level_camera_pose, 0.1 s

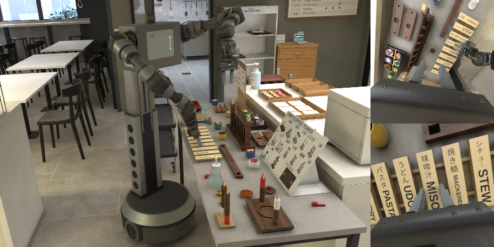R 62 831 1883, 33 94 5, 14 0 -99, 35. L 234 469 1962, 0 100 0, -95 0 -30, 34. Base. Camera 855, -1 35 94, 100 3 0
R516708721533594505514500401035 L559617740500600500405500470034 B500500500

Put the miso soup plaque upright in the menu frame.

R516704721533594505514500401025
